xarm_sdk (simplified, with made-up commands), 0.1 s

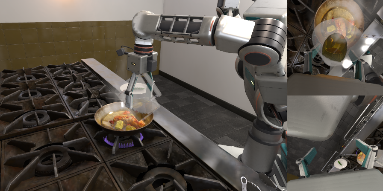R 339 54 327, 0 0 -100, 0 100 0, 144. L 636 391 129, 5 -2 -100, -38 -93 0, 110. Camera 459 1070 465, 21 -89 -41, -97 -24 3
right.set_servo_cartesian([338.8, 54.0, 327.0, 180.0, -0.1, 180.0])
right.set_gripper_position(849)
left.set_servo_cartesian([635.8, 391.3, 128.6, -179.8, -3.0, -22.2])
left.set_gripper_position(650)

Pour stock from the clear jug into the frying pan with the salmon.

right.set_servo_cartesian([338.5, 53.7, 327.1, 180.0, 0.0, 180.0])
right.set_gripper_position(850)
left.set_servo_cartesian([635.5, 391.1, 130.3, -179.7, -3.0, -22.2])
left.set_gripper_position(593)
